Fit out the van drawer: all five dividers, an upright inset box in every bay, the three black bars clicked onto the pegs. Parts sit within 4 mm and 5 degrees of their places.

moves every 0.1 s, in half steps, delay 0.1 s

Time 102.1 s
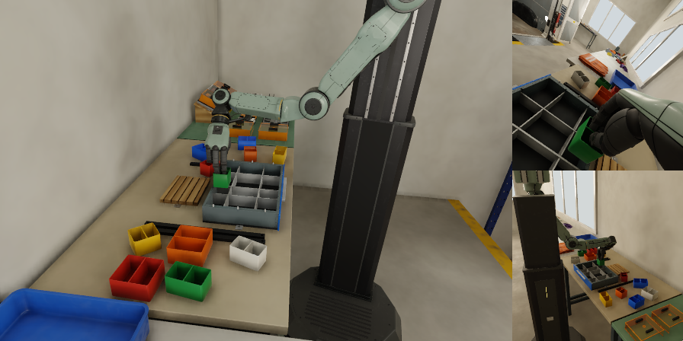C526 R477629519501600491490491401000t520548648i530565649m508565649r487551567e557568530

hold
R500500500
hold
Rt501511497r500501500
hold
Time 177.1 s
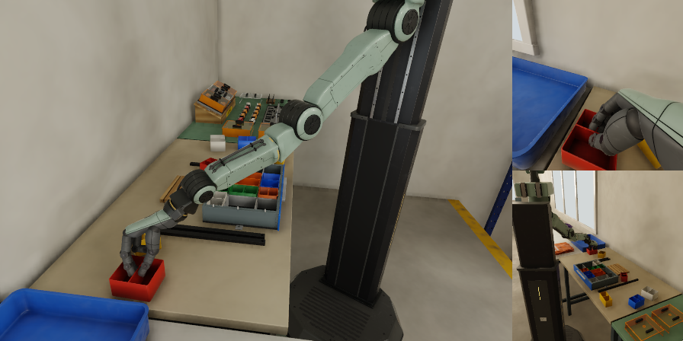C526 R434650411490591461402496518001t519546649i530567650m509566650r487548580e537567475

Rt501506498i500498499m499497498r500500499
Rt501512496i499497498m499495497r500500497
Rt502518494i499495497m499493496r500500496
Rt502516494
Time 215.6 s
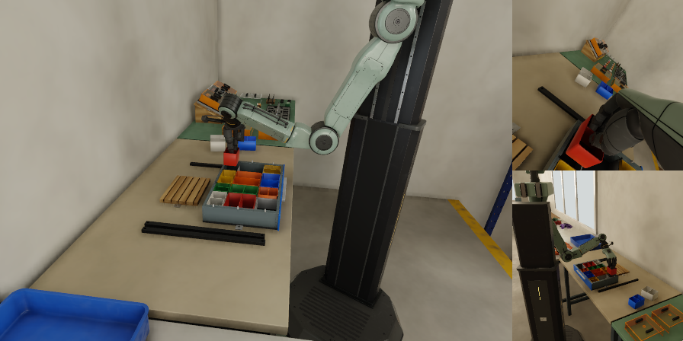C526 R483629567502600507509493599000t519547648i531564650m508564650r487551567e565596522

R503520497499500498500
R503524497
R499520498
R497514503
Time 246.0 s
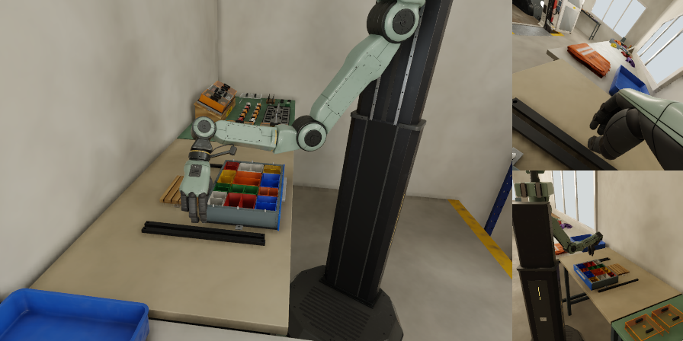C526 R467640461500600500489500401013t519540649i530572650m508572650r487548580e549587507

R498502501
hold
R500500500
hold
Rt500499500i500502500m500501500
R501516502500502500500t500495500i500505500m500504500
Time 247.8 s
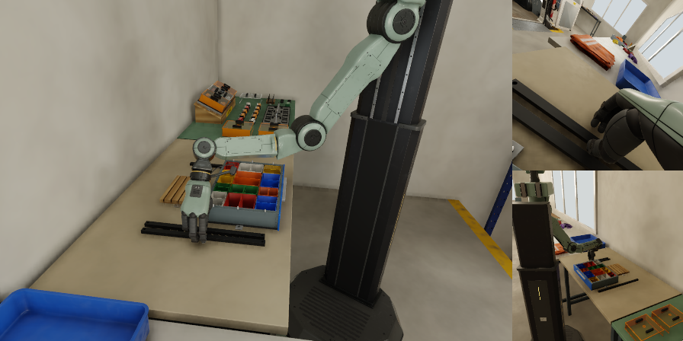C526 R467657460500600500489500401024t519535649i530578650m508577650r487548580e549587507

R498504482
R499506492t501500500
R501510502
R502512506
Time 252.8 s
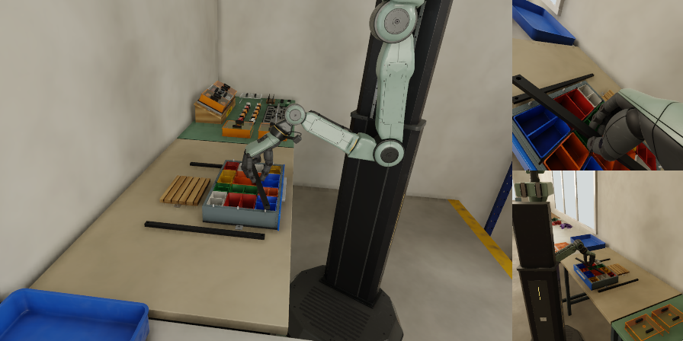C526 R511634519499600499401499489013t520539649i531571650m508571650r487552567e620602515

R550502537504532499500
R530502523503520497500
R515502514501510497500
R506500506502504499500
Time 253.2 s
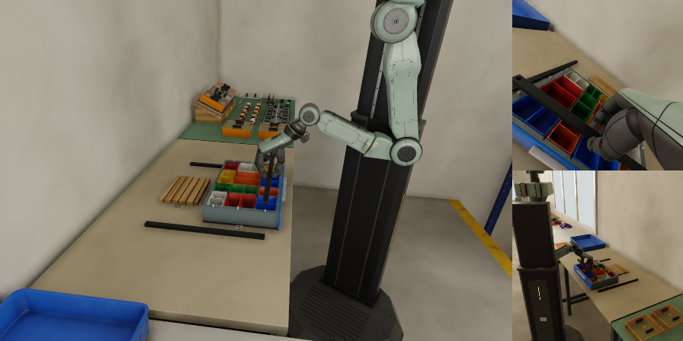C526 R521634526499600499401500510013t520539649i531571650m508571650r487552567e633599511

hold
R500500500
hold
hold
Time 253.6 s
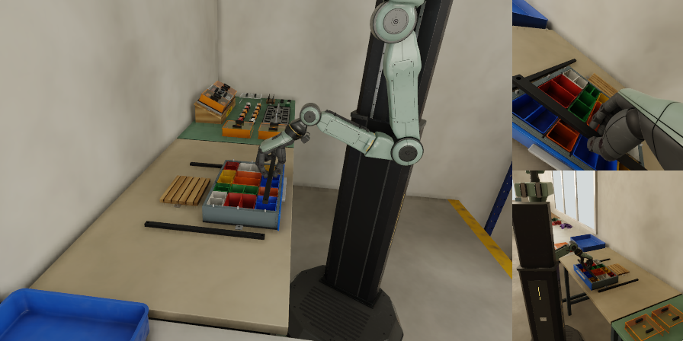C526 R521634527499600500401499512013t520539649i531571650m508571650r487552567e634599511

R504516499502500499500
R506530498504498499500
R506528498
R501520497
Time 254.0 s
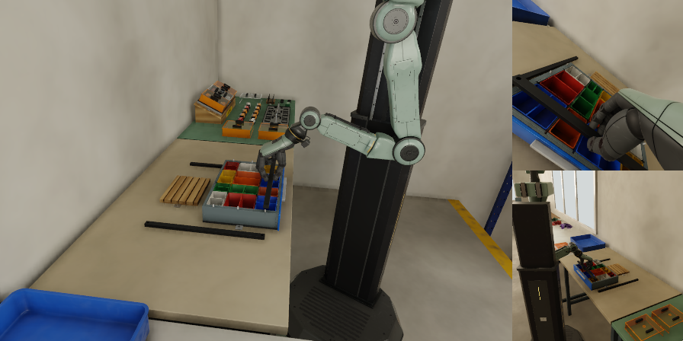C526 R522639527500600502401500511013t520539649i531571650m508571650r487552567e635598511

R497510499
R496504501
R494504500
R492506501
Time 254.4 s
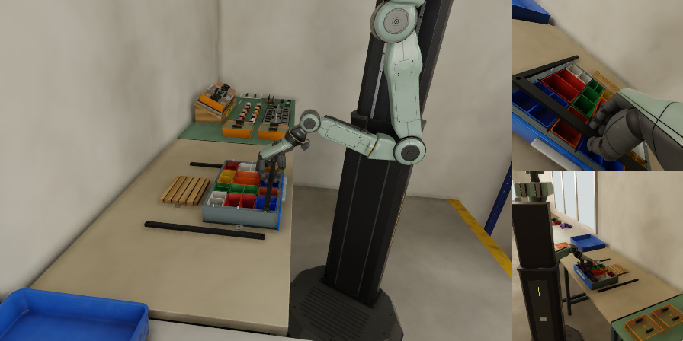C526 R522640526500600502401500511013t520538649i531570650m508570650r487552567e635598511

R492506501
hold
R500500500
R502504499
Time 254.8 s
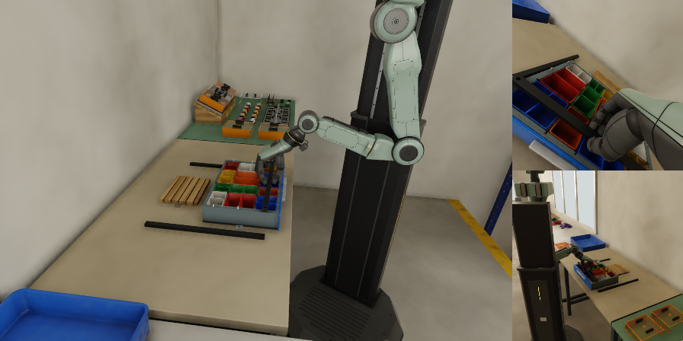C526 R521641527500600502401500511013t520538649i531570650m508570650r487552567e634599511

R502504499
R502504499
hold
hold
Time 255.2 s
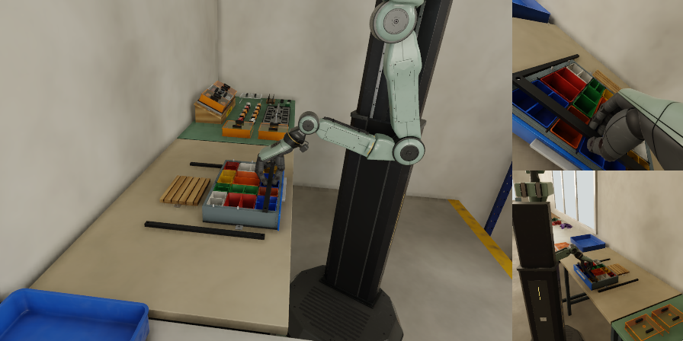C526 R521642527500600502401500511013t520538649i531570650m508570650r487552567e635598511

Rt501512497i499495499m500495498
Rt500504499i500498499m500498499
Rt500499500i500501500m500501500
hold
Rt500499500i500501500m500501500
Rt500499500i500501500m500501500
Rt500497500i500503500m500503500
Rt500495500i500507500m500506500r500498503
Rt500497500i499505500m500505500r500497507
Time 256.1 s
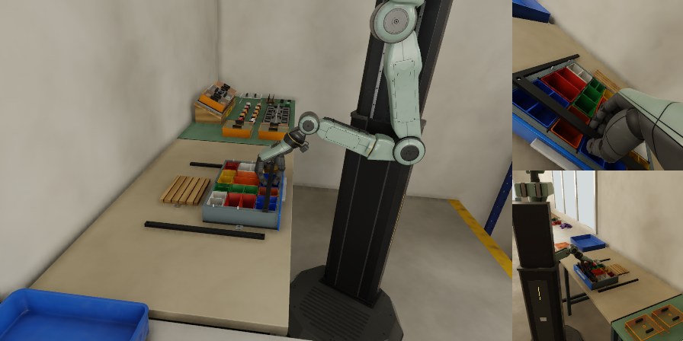C526 R521642526500600502401500511020t519535649i531574650m508574650r487552567e635598511

Rt500501500r500497508
Rr500498507
R500490500r500499506
R502482499r500500504
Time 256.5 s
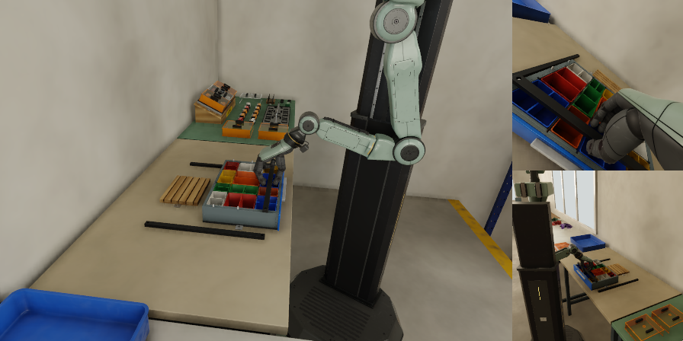C526 R521642526500600502401500511025t520534649i530578650m508578650r487548576e635598511

R509480501498502501500
R517484500496502499500
R523494498
R525506498
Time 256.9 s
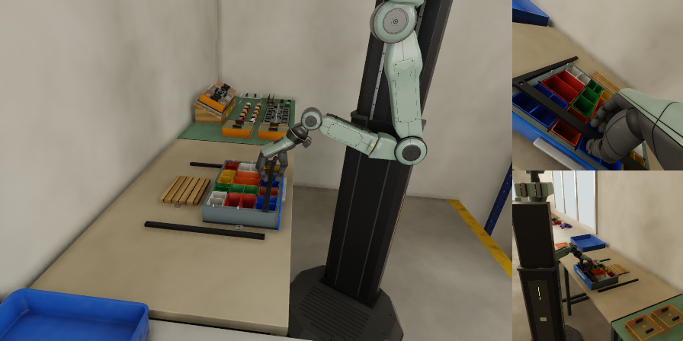C526 R524638526500600500401500512024t520535649i530578650m508578650r487548579e636598510

R519522500
R508534499
R508550499
R510562499
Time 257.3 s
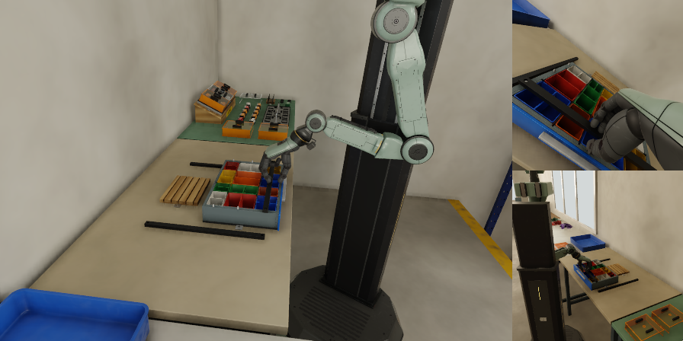C526 R526640526497600500401497512023t520535649i530576649m508576649r487548579e640596509

R513562500
Ri501504502m500504502
R496502499501500497500i501505503m500506503
Ri501506503
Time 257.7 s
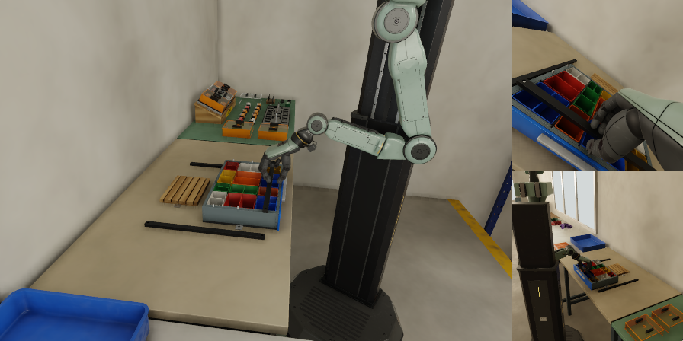C526 R525640526493600499401494512021t520534649i530575648m508575648r487548579e642595508

hold
Ri500499500m500501501
Ri500498499
R500502500499500498500
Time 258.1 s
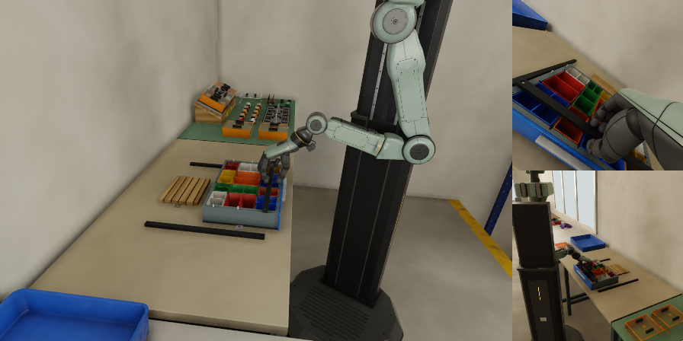C526 R524640526494600500401494512025t520535649i531579651m508579650r487548579e642596508

hold
R500498500m500499501
R500492500
R497486503499500498500
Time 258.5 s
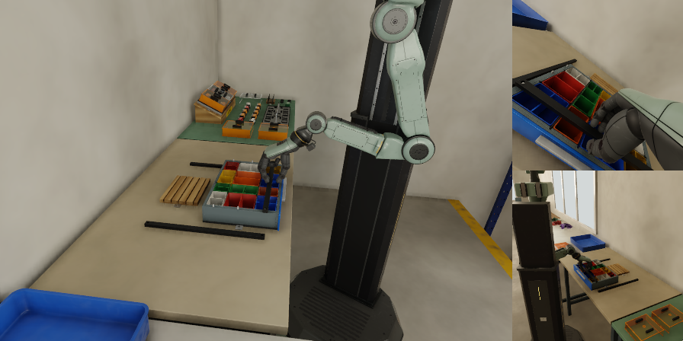C526 R525639526494600500401494512024t520535649i531578650m508579651r487548579e642596508

R486490515499500492500m500500499
R479500525500498487500m500500499
R485514518
R496524506501500496500
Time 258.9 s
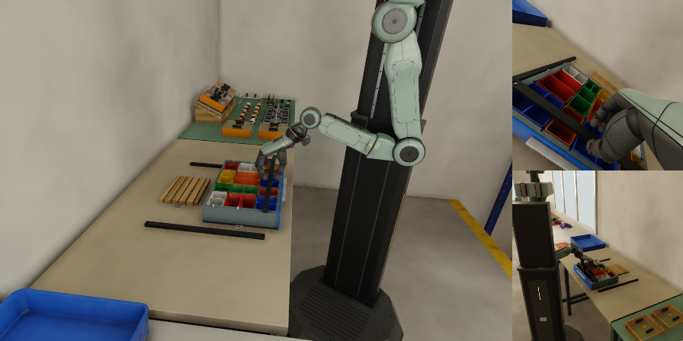C526 R522638530500600499401500511024t520535649i531578650m508578650r487548579e635598509

R502522499
R502516499
hold
hold
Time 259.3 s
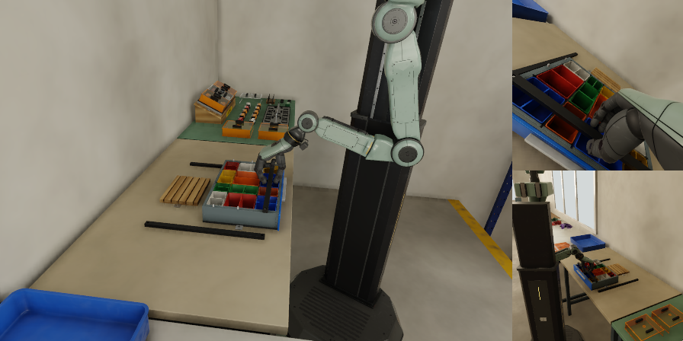C526 R522643530501600500401501511024t520535649i531578650m508578650r487548579e633599509

hold
hold
hold
Rt500501500
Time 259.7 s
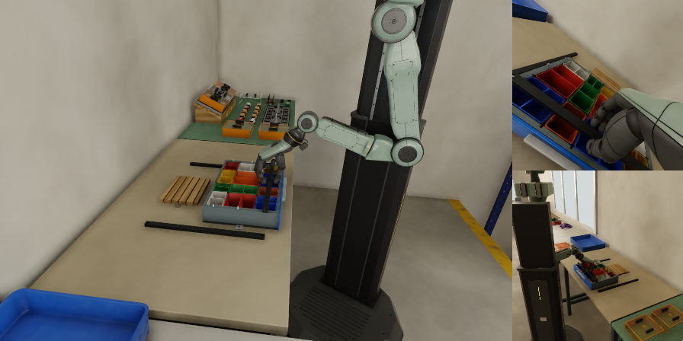C526 R522643530501600500401501511024t520535649i531578650m508578650r487548579e634599509

Rt500505500i500497500m500496500
Rt500506500i500495500m500495500
Rt500506500m500495500
Rt500500499i500495500m500495500
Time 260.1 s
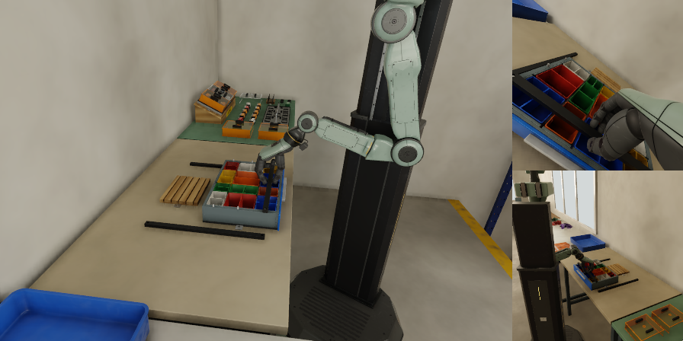C526 R522643530501600500401501511017t520538649i531574650m508574650r487548579e634599509

Rt500500499i500495500m500498500
Rt500506498i499498499m500498498
Rt501513497i499497498m500496497r500500497
Rt502519495i498495498m500494497r500500496
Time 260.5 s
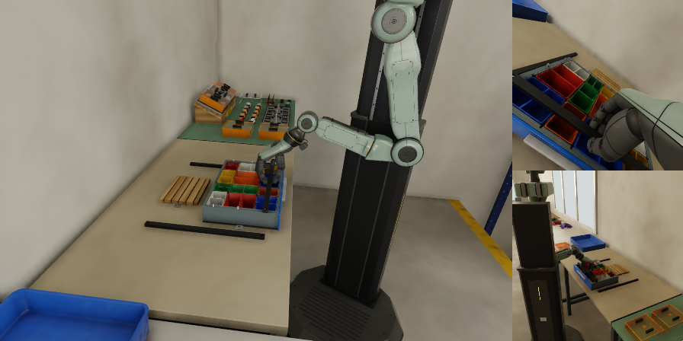C526 R522643530501600500401501511015t520538649i531572650m508572650r487548579e634599509

R500498500i499494498
R500496500i499493498r500500497
R498494501t501515495m499493497r500500497
Rr500500497
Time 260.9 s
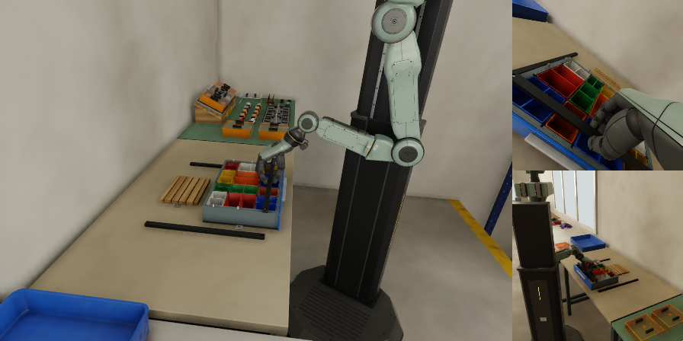C526 R522643530501600500401501511013t520541649i531573650m508573650r487548575e634599509

Rr500501497
Rr500501497
Rt501515496r500501497
Rt501507498i499497499m500497499r500500499
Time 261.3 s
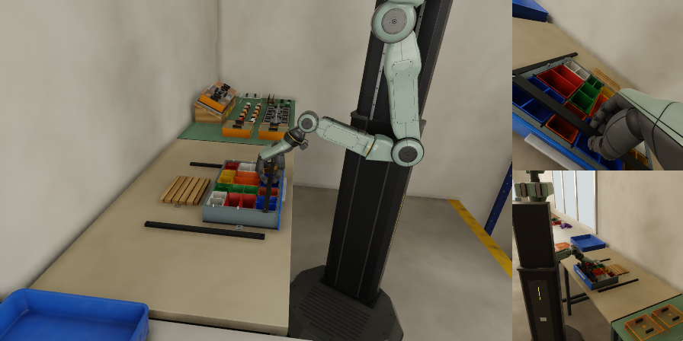C526 R522643530501600500401501511013t520540649i531573650m508573650r487549571e634599509

Rt500500499i500501500m500501500r500499502
Rt500500499
Rt500500499i500501500m500501500
Ri500501500m500501500
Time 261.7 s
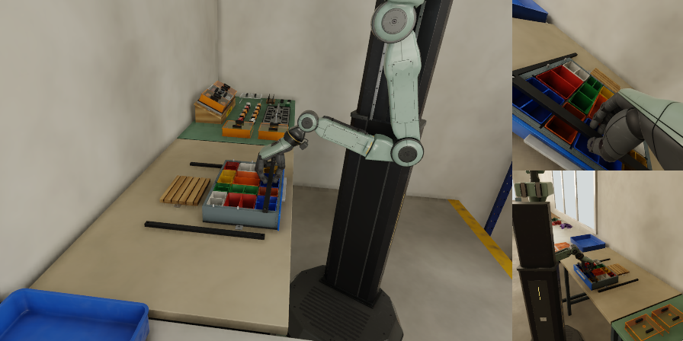C526 R522642530501600500401501511016t519538648i531573650m508574650r487549572e634599509

Rt500499500i500502500m500502500
Rt500497500i500503500m500503500
Ri500503500
hold
Rm500501500r500500504
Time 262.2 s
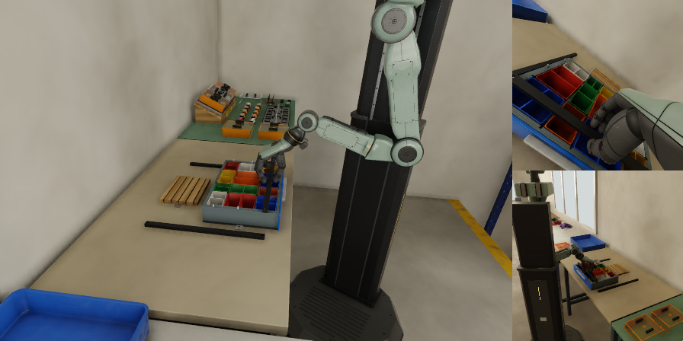C526 R522642530501600500401501511022t519535648i531577650m508577650r487549572e633599509

R497488497500498500500r500500506
R492470495500494500500
R472466482500482500500r500500503
R447478466500468500500r500500502
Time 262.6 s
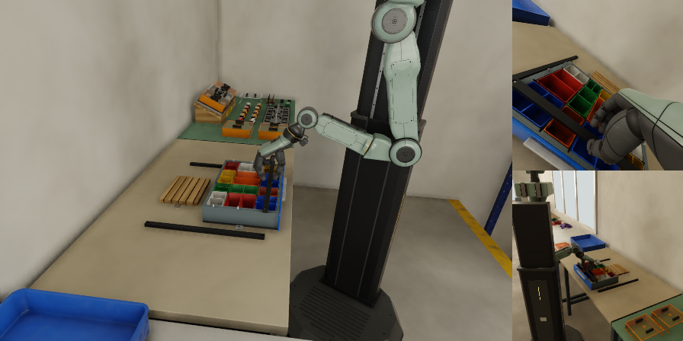C526 R520638529501600500400501508023t519535648i531577650m508577650r487548578e632599509

R427490452498456501500
R420498444498448501500
R420500437498446501500
R423500434498444501500
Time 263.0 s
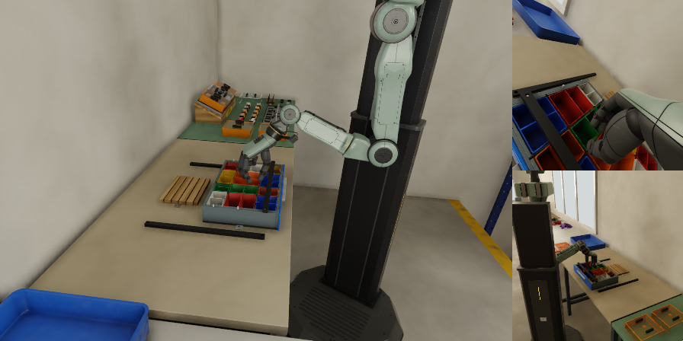C526 R505636518501600500404501473023t519535648i531577650m508577650r487548579e616603515

R426498431498444501500
R430498430498446501500
R433500426498446501500
R434500424498446501500
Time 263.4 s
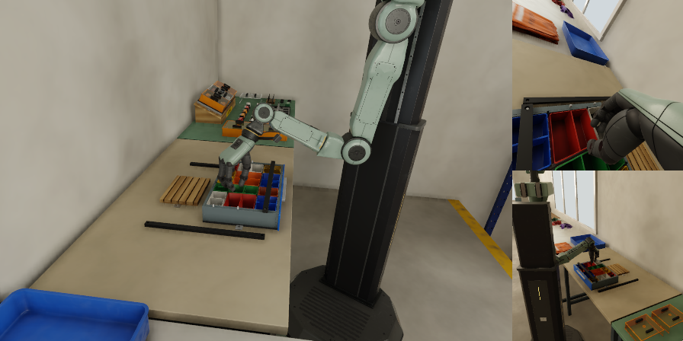C526 R489636503501600500423501437023t519535648i531577650m508577650r487548579e593603518

R437500420496446501500
R442500417496444501500
R446506415498446501500
R451514416498448501500
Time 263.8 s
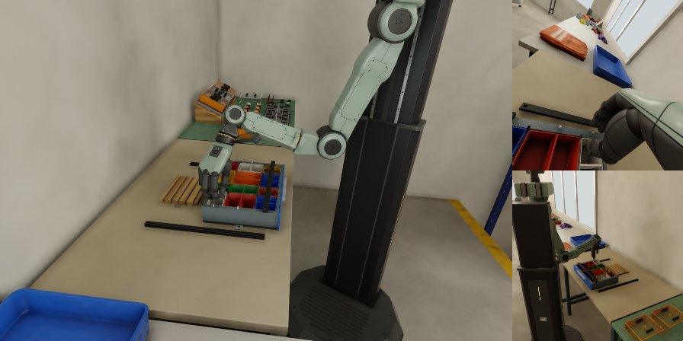C526 R475636485501600500456500410023t519535648i531577650m508577650r487548579e571598517

R459518428498456501500
R472518444498468501500
R483514464498480501500
R491508482498488501500
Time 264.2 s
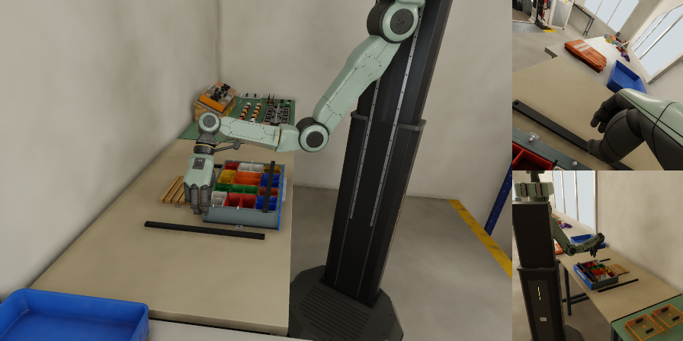C526 R467640471502600500484500401023t519535648i531577650m508577650r487548579e553590512

R497504491
hold
R499502498
hold
